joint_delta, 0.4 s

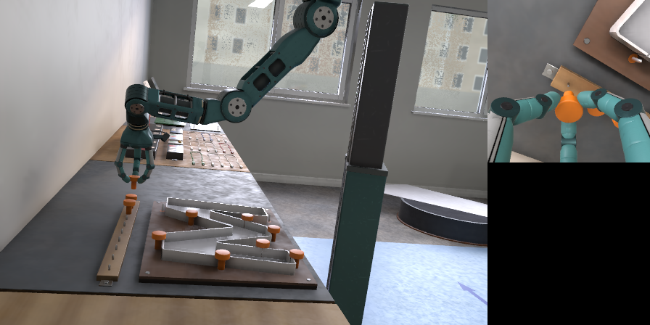R joints -28 33 63 -40 -100 -87, 529 156 89, 0 0 -100, -32 95 0, 24, tips 0 -19 151, 17 10 152, -18 11 152. Torso joints 808. Base. Camera -10 1415 422, 17 -97 -19, -98 -19 11

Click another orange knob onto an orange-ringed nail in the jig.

R500500512498490492511t500537473i457475458m544474457 B500500500
